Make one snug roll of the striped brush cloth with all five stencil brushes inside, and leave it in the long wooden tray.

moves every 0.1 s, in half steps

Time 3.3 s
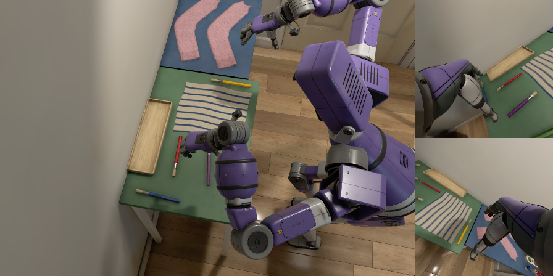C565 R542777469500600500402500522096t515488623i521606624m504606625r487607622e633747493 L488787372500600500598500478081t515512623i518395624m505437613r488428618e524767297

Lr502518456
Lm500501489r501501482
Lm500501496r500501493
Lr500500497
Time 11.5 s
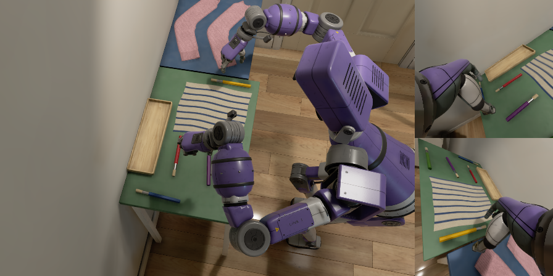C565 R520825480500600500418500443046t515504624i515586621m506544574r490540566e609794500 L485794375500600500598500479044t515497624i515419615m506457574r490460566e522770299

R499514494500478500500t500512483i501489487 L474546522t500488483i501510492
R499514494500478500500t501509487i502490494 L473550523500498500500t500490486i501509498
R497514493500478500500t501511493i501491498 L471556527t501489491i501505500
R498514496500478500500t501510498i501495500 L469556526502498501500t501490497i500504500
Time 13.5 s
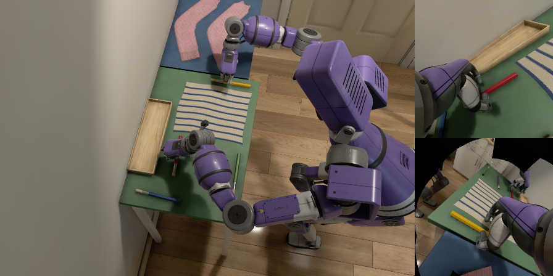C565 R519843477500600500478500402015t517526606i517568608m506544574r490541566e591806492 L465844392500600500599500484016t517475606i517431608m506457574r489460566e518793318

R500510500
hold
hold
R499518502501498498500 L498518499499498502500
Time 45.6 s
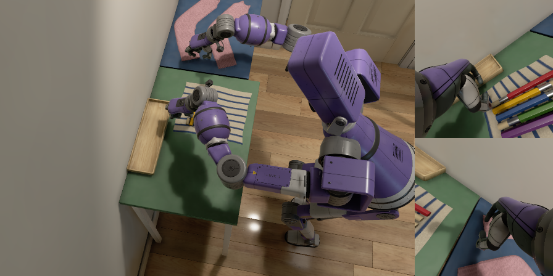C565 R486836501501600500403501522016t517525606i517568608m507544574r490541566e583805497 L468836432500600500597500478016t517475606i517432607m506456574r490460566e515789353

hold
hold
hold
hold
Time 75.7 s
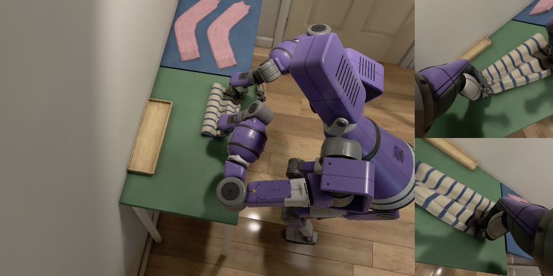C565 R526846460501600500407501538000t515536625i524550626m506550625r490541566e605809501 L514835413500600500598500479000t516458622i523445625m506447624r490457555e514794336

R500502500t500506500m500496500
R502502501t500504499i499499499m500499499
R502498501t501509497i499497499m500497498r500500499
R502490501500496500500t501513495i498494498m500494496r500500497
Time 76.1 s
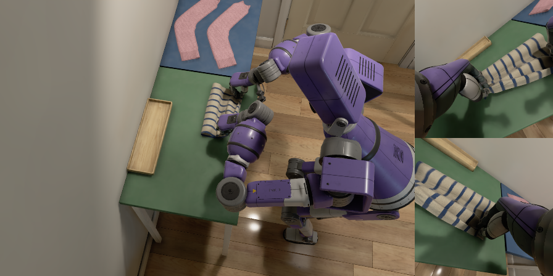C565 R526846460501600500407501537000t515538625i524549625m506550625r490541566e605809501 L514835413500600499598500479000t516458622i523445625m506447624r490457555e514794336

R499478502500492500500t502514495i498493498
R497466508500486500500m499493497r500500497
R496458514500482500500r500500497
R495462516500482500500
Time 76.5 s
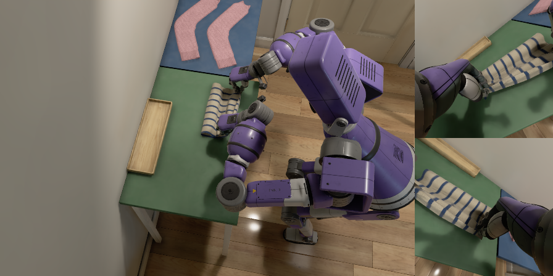C565 R525838462501600500404501527000t515538625i524548625m506549625r490541562e606804503 L514835413500600500598500479000t516458622i523445625m506447624r490457555e514794336

R497470512500486500500r500500497
R498484506500492500500r500500497
hold
R499500502r500501497
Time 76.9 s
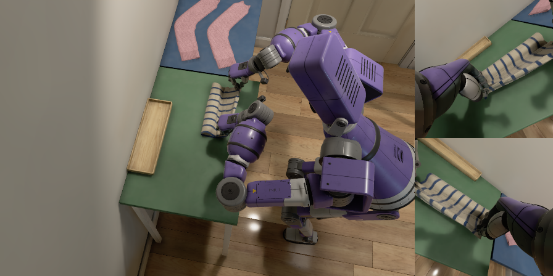C565 R525835464501600500402501522000t515538625i524548625m506549625r490541559e608801504 L514835413500600500598500479000t516458622i523445625m506447624r490457555e514794336

hold
R497496501 L497496501
R483482504r500501499 L483482504
R469468508 L467468507
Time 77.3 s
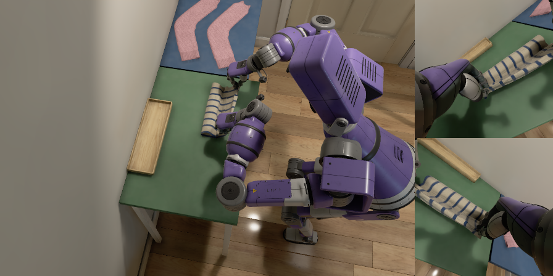C565 R523833464501600500402501522000t515538625i524548625m506549625r490542556e606801504 L512832414500600500598500478000t516458622i523445625m506447624r490457555e514793336

R456466510r500501499 L456464510
R448470512 L449470510e497476498
R442480513 L442480513e497478498
R436492514 L436490514e497486501
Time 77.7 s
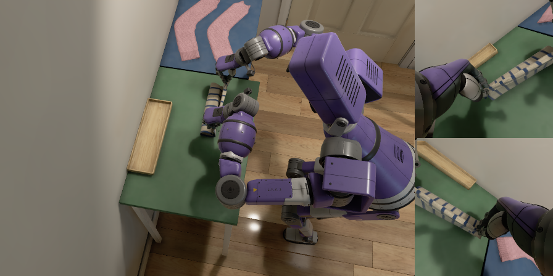C565 R513827467501600500402501522000t515538624i524548625m506549625r490543556e595804501 L501827416500600499598500479000t516458622i523445625m506447624r490457555e513788336

R436506514500500500500 L436504514501500498500e500496504
R439516513499500497500 L438516512499500497500
R448524512500500496500 L446528510499500494500
R456534510500500493500 L456536510500500493500
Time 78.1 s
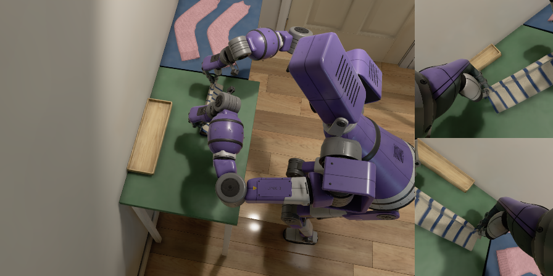C565 R500830469504600500402504522000t515538624i524548625m506549625r490543556e585808497 L488830418503600499598497479000t516458622i523445625m506447624r490457555e513788338

R466536509498500492500 L467538507499500490500
R476536508498500489500 L475536505498500489500
R482534505497500486500 L483536504496500488500
R489532502496500488500 L489534502499500487500
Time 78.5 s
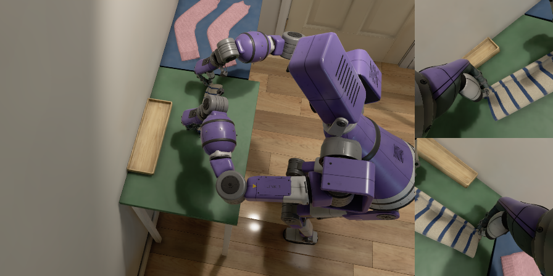C565 R494839471514599497403514521000t515538624i524548625m506549625r490543556e579810493 L483839420513599496597486479000t516458622i523445625m506447624r490457555e514791341

R493530503498500489500 L493530500499500487500
R497524501499500487500 L496524500499500487500
R497518501497500486500 L497518501496500488500
R498514499498500489500 L500514500496500488500
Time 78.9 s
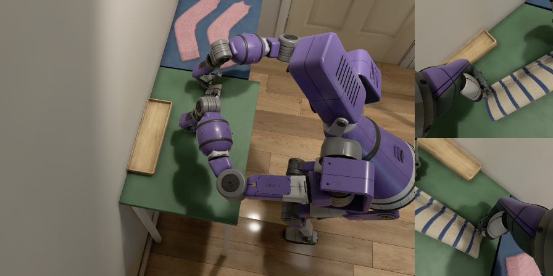C565 R493844471523597495405524521000t515538624i524548625m506549625r490543556e575811490 L482844420523597494595477479000t516458622i523445625m506447624r490457555e514794344

R500508500500500493500 L500508500
hold
hold
hold
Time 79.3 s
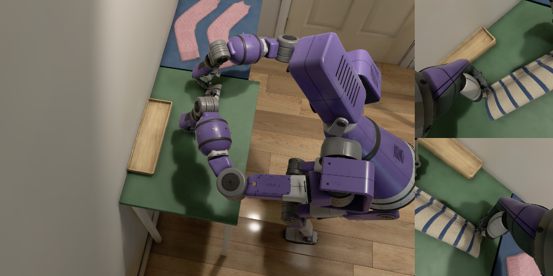C565 R493844471525597495406526521000t515538624i524548625m506549625r490543556e574810489 L482844420525597494594475479000t516458622i523445625m506447624r490457555e514794344

hold
hold
R499502502t501508498i499500500m500500499r500500501 L498502499t499500500i500499500m500498500r500500501
R496504502t500489501i502519504m501519502r500498505 L496502500t499517503i501483503m501482503r500502505
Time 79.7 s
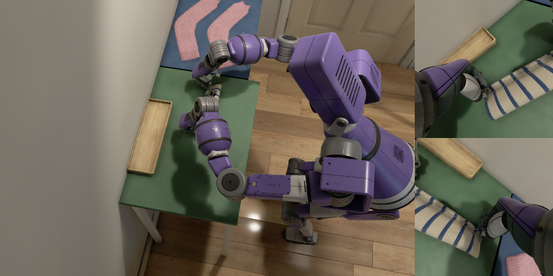C565 R493844471525597495406526521000t515538624i524548625m506549626r490543556e574810489 L482844420525597494595475479000t516458622i523445625m506446624r490457556e514794344

R492504502t500469501i503537502m500533501r500500507 L490504501t499535503i501468502m500471503r500502508
R487502501t500463500i500538500m500535500r500498508 L488502504t499538501i500472501m500469501r500500507
R486498503501500503500i500529498 L486500503501500503500i501476498m500476498r500501506e498490503
R482500505501500506500i498525496m500517498r500498504 L483500504501500506500i500479497m500483498
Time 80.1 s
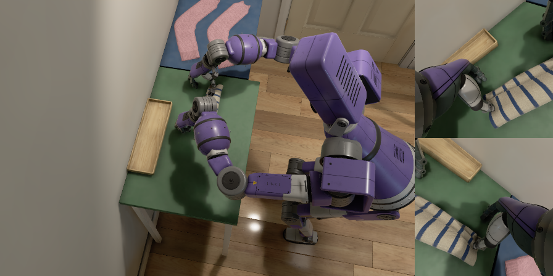C565 R491844471524597495405524521066t515504625i525584627m507586626r490540565e572810489 L479844420523597494595477479068t515496624i524414626m506412625r490459565e514793345

R484494506502500511500i498519495m500511498 L483492504502500511500i500482497m500487498
R489484502501500513500t500498500i498515496m500505499r500500501 L488484504504500512500i500488498m500492499
R497476501501500510500i500501500 L496476502504502509500i500500501m500499500
R504476498499498509500i501494502m500498501 L504476500505504508500i500506501m500504501
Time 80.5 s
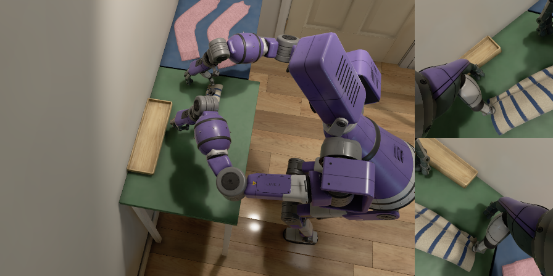C565 R488841472517599496404517521081t515501624i523600623m507594625r490540566e573810489 L477841421516599496596483478082t515499624i524400624m506403624r490460566e514792344

R511476490496496510500e518492516 L515476502506504506500i500507501
R519478481496494510500 L525478509508504505500i500504501
R527484477496492510500i500498501 L534484514509506508500
R530492472494492510500 L538492515509508508500m500501500
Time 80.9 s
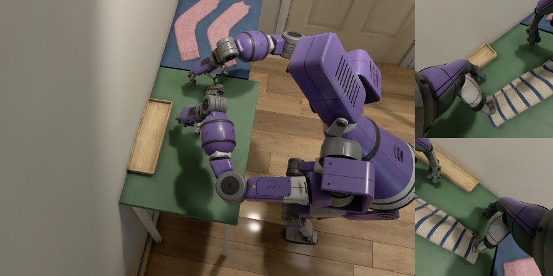C565 R493836468508599494402509516076t515501625i524593625m507592625r490540566e578810493 L483836423510600502596491473077t515499624i524407626m506407625r490460566e513792341

R528496471494494510500 L537496517507508507500
R524500473496496510500 L532500516507506507500
R521502478497496508500 L529502514506504506500
R517502480496496507500 L526502512505504503500
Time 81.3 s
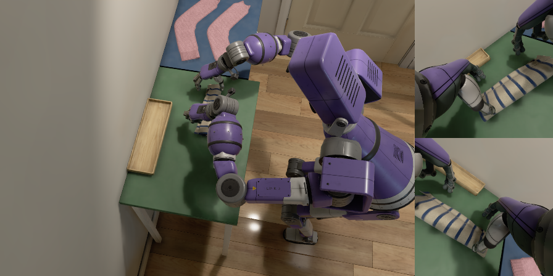C565 R498836462502600491401503512076t515501625i524592626m507592626r490540566e585811495 L490836427505600507595498469076t515499624i524407626m506408625r490460566e514794339

R515502484497496505500 L522502510505504503500
R513502487498496503500 L517502506505504503500
R507500493 Le499496497
R502500497 L502500501
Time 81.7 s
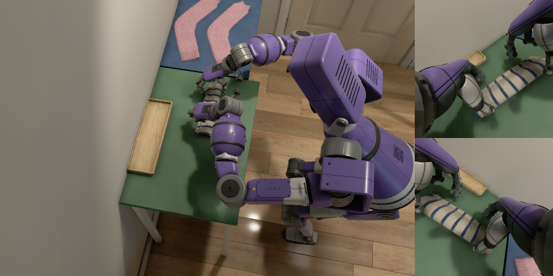C565 R500836459499599490400500510076t515501625i524592626m507592626r490540566e588812496 L493836428503599510594500466076t515499624i524407626m506408625r490460566e514794339

hold
hold
R508502498499496502500t500504500i500496500m500495500 L511504498500496500500t500495500i500504499m500505500
R518504495499494502500 L522508495500494500500
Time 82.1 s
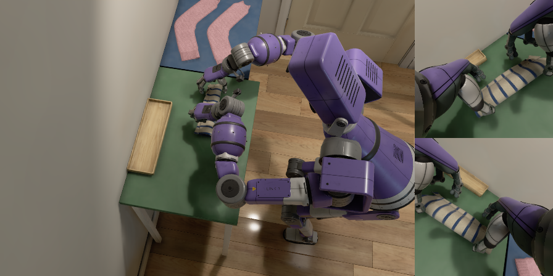C565 R501837459499599489400500508072t515503625i524590626m507590626r490540566e589812496 L494837428503599510595500468072t515496624i524410625m506410625r490460566e514794339

R524508496t500504500i500496500 L525510497500496500500i500504500
R524512496500498500500i500499500 L521514497t501494500m500502500
R515514498t500507500i500497500m500497499r500500498 L513518499t500499500
R504516500t500501500i500499500m500499500r500500499 L503518499
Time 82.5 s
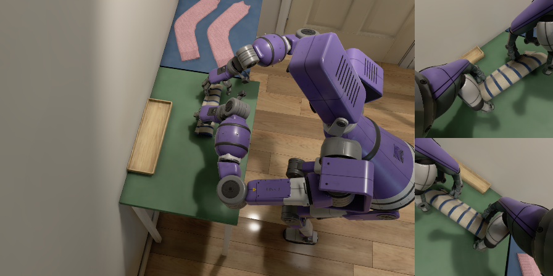C565 R505839459499599489400500507064t515508625i524587625m507586625r490540565e593812498 L498840427503599510595500469064t515492624i524412626m506413625r490460566e515797339

R493514500t500505500i500497500m500498500 L493516500
R485516502t500498500i500501500m500502500r500500501 L487514501
R483518504 L487516501
R487520501 L492518502
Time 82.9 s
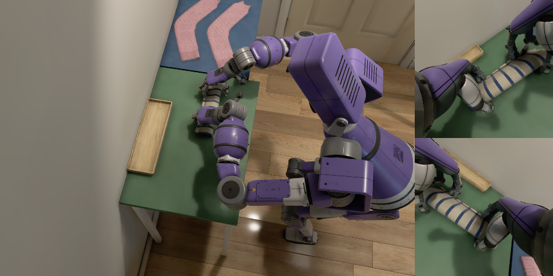C565 R502843459499599489400500507065t515507625i524587626m507587625r490540566e592813496 L496844427503599510595500469065t515493624i524412626m506413625r490460566e515798339

R492522502 L496518502
R496520502 L500516500
R499512502 L500510500
L500504500
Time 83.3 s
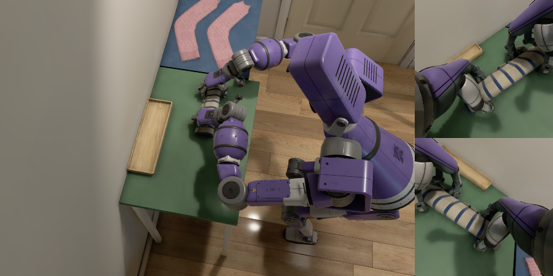C565 R501846459499599489400500507066t515507625i524587625m507588625r490540566e592815496 L495846428503599510595500469065t515493624i524412626m506413625r490460566e516800339

Lm500499501
hold
Rt500502500i500498500m500497501 Lt500496501i500502500m500503501
Rt500508500i500492500m500492501 Lt500491500i500508500m500508500
Rt500511500i500488500m500488500 Lt500488500i500511500m500512500
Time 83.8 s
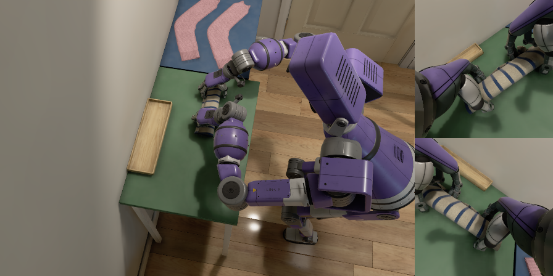C565 R501846459499599489400499507061t515509625i524585626m507586625r490540566e592815496 L495846428503599510595501469060t515490625i524414626m506415625r490460566e516800339

Rt500511500i500488500m500488500 Lt500489500i500511500m500512500
Rt500510500i500488500m500488500 Lt500490500i500512500m500512500
Rt500510500i500494500m500495500 Lt500499500i500502500m500501500
Rt500503500i500494500m500495500 Lt501493499i500504499m500503499r500500498
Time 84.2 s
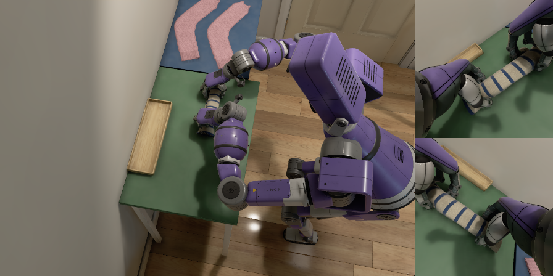C565 R501846459499599490400500507037t515520625i524572626m507572625r490540566e592815496 L495846428503599510595500469038t515481625i524426626m506428625r490460566e516800339

R500502500t500505499m500496500 Lt501488498i499506499m500505499r500500497
Rt500503499m499499500 Lt501488498
Rt500508499i499495499m499498500r500500499 Lr500500497
Rt501511498i499494499m499496499r500500497 Lt500492498i500505499m500504499r500500497
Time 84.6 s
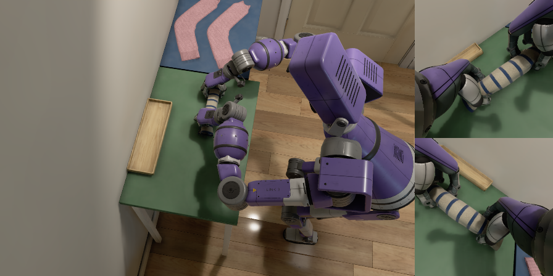C565 R501846459499599489400500507032t515523624i524569626m506569625r490540566e592815496 L495846428503599510595500469028t516474624i523430625m506432624r490460563e516800339

Rt501512498i499494499m500495499 Lt500492499i500505499m500504500
Rt501510498i500494499m500495499r500500497 Lr500500497
R500496500t500507499r500500497 L498498499i500505499
R500492500t500504499i500496499m500499500 L498492499m500502500r500499497
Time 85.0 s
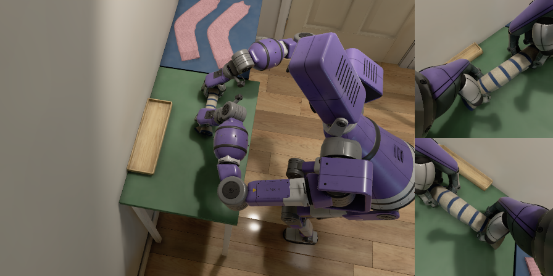C565 R501846459499599489400500507021t516530624i524566625m506565624r490540562e592815496 L495846428503599510595500469021t516470623i524432625m506435624r490460559e516800339

R497482501t500502499r500500497 L500482500t500497499i500504500m500501500e496484500
R497472501t500501500m500500501r500501498 L499472502t500499500r500499499
R496466500i500498500r500501499 L494466501t499500500i500502500m500499500
R492464502t499500500m500501501r500501501 L492464502r500500502
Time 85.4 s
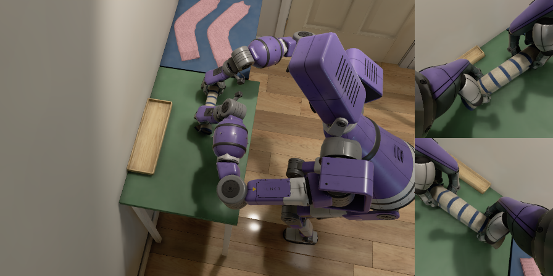C565 R501842459499599489400500507022t516528624i524565625m506565625r490541559e590813496 L495842428503599510595500469022t516471624i524433625m506436624r490458557e515797339

R486466503r500500503 L487466501t499500500r500500503
R483468504 L483466504i500501500r500501504
R490480501r500499503 L489480502
Rt500501500 Lm500500501r500501503
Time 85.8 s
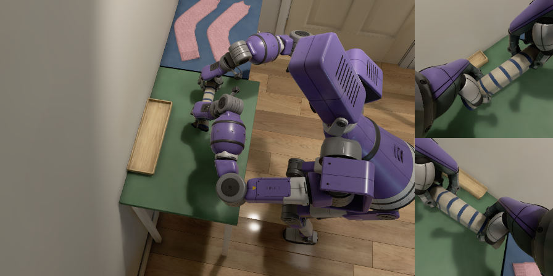C565 R498835460499599489400500507023t515527624i524565625m506565625r490541562e586812495 L492835428503599510595500469023t515472624i524433625m506435624r490459561e514794340

Lt500500501
Rr500500501 Lr500500502
hold
Rr500500501 Lt500498499i500502500m500501500r500500501
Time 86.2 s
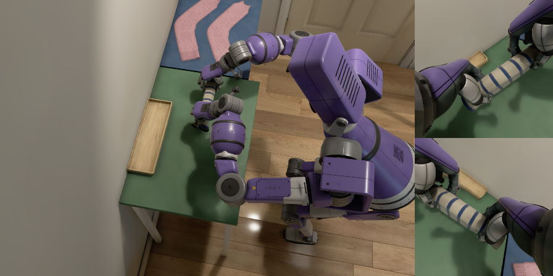C565 R498834460499599489400500507023t515527624i524565625m506565625r490540564e586812495 L492834428503599510595500469024t515473625i524433625m507435625r490460563e514794340

hold
Lr500500501
Rt500501500
hold
L498500499
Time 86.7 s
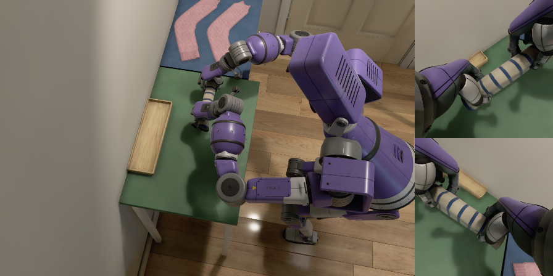C565 R498834460499599489400500507023t515527624i524565625m506565625r490540564e586812495 L492834428503599510595500469023t515473624i524434625m506436625r490460565e514794340

R489498491 L490500489
R478498479 L478498479
R464498467 L465498466
R454496456501500498500 L454496456499500497500e498488463
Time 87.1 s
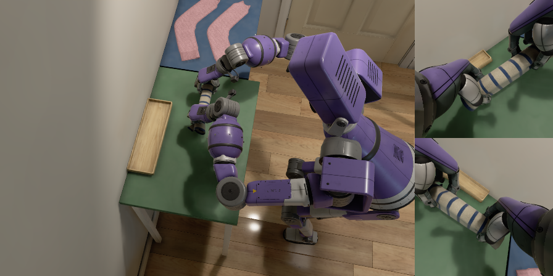C565 R495834457499599489400500507023t515527624i524565625m506565625r490540564e581813492 L489834425503599510595500469023t515473624i524434625m506436625r490460565e514793336

R444496447 L445496446e499486454
R436494440 L437494438e501490453
R434494436499500497500r500500501 L434496436499500497500e504492453
R434494436 L431496437
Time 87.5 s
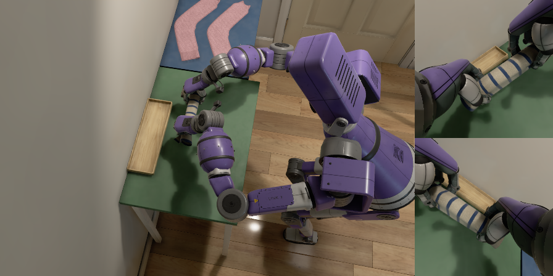C565 R480833443501599489400502507023t515527624i524565625m506565625r490540564e565813481 L474833411505599509595498469023t515473624i524434625m506436625r490460565e514791326

R431496441 L429496440
R426496448500502500500 L427496446498500499500
R424498463501502498500 L422496462499500497500
R420500477 L420498477
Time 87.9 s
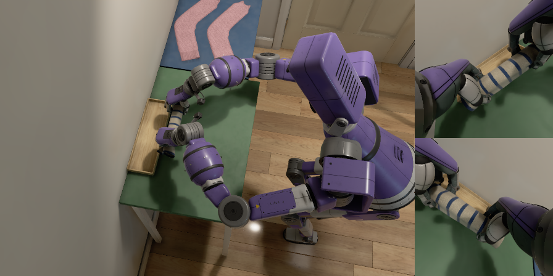C565 R464832432503599490400504507023t515527624i524565625m506565625r490540565e550809467 L458832400507599509595496469023t515473624i524434625m506436625r490460565e514790322

R425500495500500500500 L428500494
R437500505 L436500504500500500500
R450500508 L450502508
R463502510500500500500 L464502508
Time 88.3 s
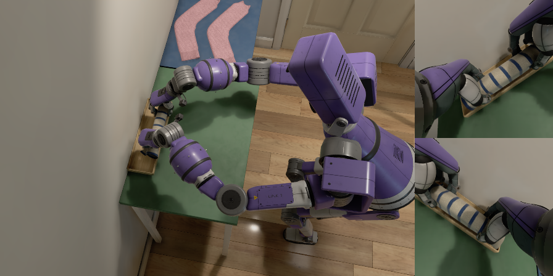C565 R451832431504599490400505507023t515527624i524565625m506565625r490540565e542801457 L445833400508599509595495469023t515473624i524434625m506436625r490460565e513789331

R479500508 L478500505499500502500
R493500503
hold
hold
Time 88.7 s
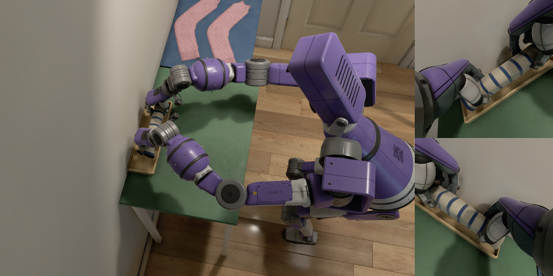C565 R448833432504599490400505507023t515527624i524565625m506565625r490540565e541799454 L441833400508599508595495469023t515473624i524434625m506436625r490460565e513788334

hold
hold
R499502502 L500502500
R497512501 L497512501499500497500
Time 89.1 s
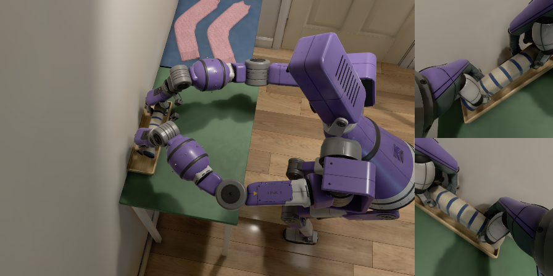C565 R447833432504599490400505507023t515527624i524565625m506565625r490540565e541799454 L441833400508599508595495469023t515473624i524434625m506436625r490460565e513788334

R493524500499500497500 L494524501e499502513
R492532502499500494500 L492532502499500494500
R492530502498500492500 L492532502498500492500
R492524502 L492526502
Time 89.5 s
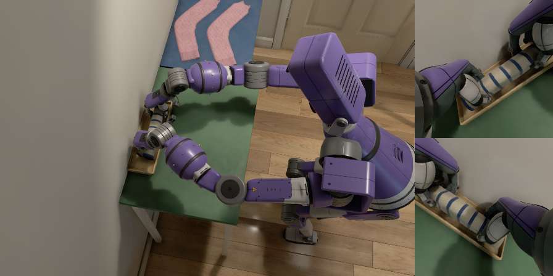C565 R446839432508599489401509507023t515527624i524565625m506565625r490540565e539799451 L440839401512599507595491469023t515473624i524434625m506436625r490460565e513789339

R492518502 L492518502498500499500
R489514502 L490512501
R487508501 L489510502
R493504500 L493506500
